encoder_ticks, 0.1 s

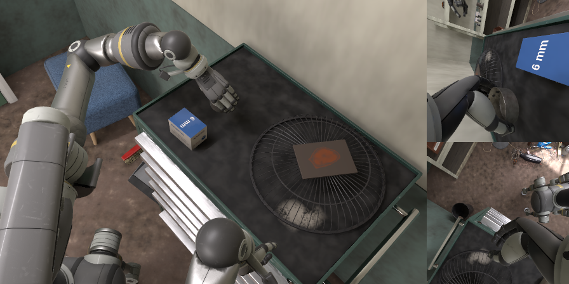R joints 142 29 -80 100 -83 88 39, 679 -1 171, 71 50 -50, -41 -29 -86, 12, tips 13 27 104, 20 51 105, 5 52 105, -9 34 56, -18 33 50. L joints 140 99 -84 118 97 -70 -47, 570 435 93, 38 36 -85, -57 82 9, 63, tips 13 -1 105, 18 -77 105, 3 -77 105, -10 -74 102, -23 -74 92. Torso joints 130. Camera 587 -227 875, -3 55 -83, 100 6 0
3662,2373,1135,3185,1105,3047,2493,12,13,27,104,20,51,105,5,52,105,-9,34,56,-18,33,50,3640,3171,1089,3387,3151,1255,1519,63,13,-1,105,18,-77,105,3,-77,105,-10,-74,102,-23,-74,92,130

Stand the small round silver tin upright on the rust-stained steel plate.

3662,2373,1135,3184,1105,3047,2492,12,13,27,104,20,52,105,6,51,105,-9,34,55,-18,33,50,3636,3154,1089,3381,3144,1260,1530,48,12,-15,105,17,-68,106,3,-73,105,-10,-72,102,-23,-74,92,130
